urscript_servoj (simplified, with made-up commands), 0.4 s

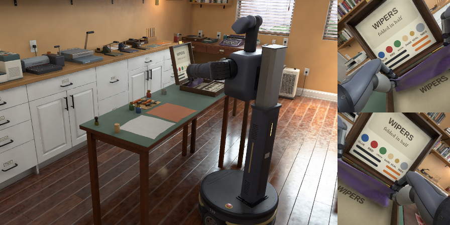R joints 67 49 -71 66 100 -25 -23, 740 -308 864, 36 23 -90, 84 34 42, 0, tips 15 37 125, 24 49 125, 5 48 126, -10 43 56, -22 42 51. L joints 76 -12 -93 58 16 -82 99, 674 -126 864, 43 4 -90, -86 -28 -42, 0, tips 13 -38 125, 25 -45 124, 7 -49 126, -10 -43 56, -22 -42 51. Torso joints 614. Base. Camera -1050 1497 1510, 72 -59 -37, -62 -78 3
right: servoj([1.1619, 0.8547, -1.2385, 1.1447, 1.7493, -0.4336, -0.4025])
right: rq_move(255)
right: set_thumb([0.015, 0.037, 0.125])
right: set_index([0.024, 0.049, 0.125])
right: set_middle([0.005, 0.048, 0.126])
right: set_ring([-0.010, 0.043, 0.056])
right: set_little([-0.022, 0.042, 0.051])
left: servoj([1.3284, -0.2131, -1.6194, 1.0121, 0.2716, -1.4284, 1.7312])
left: rq_move(255)
left: set_thumb([0.013, -0.038, 0.125])
left: set_index([0.025, -0.045, 0.124])
left: set_middle([0.007, -0.049, 0.126])
left: set_ring([-0.010, -0.043, 0.056])
left: set_little([-0.022, -0.042, 0.051])
set_torso([0.614])
set_base([0.000, 0.000, 0.0000])

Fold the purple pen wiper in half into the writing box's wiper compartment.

right: servoj([1.1342, 0.9167, -1.2801, 1.2110, 1.7880, -0.3921, -0.4133])
right: set_thumb([0.019, 0.069, 0.110])
right: set_index([0.018, 0.033, 0.118])
right: set_middle([0.005, 0.032, 0.117])
left: servoj([1.2865, -0.2161, -1.6328, 1.0538, 0.2498, -1.4653, 1.7692])
left: set_thumb([0.019, -0.070, 0.109])
left: set_index([0.019, -0.035, 0.119])
left: set_middle([0.004, -0.033, 0.117])
left: set_ring([-0.011, -0.042, 0.056])
left: set_little([-0.021, -0.041, 0.052])
set_torso([0.613])
set_base([0.000, 0.000, -0.0005])
